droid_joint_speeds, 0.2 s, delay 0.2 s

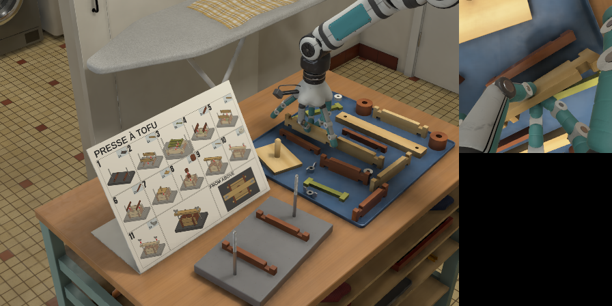R joints 6 67 67 0 46 92, 716 -74 52, 0 0 -100, -14 -99 0, 9, tips 0 -12 146, 105 -34 136, 7 11 145, -7 11 145, -103 -34 137. Torso joints 888. Base. Camera 15 1333 1086, 46 -67 -59, -82 -57 -1

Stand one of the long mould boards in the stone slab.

[-0.24, -0.62, 0.73, 0.00, -0.13, -0.41, 1.00, 0.000, 0.005, -0.005, -0.024, 0.006, 0.014, -0.001, -0.006, -0.003, 0.000, 0.000, 0.000, 0.000, 0.000, 0.000, -0.001, 0.000, 0.000, 0.00]
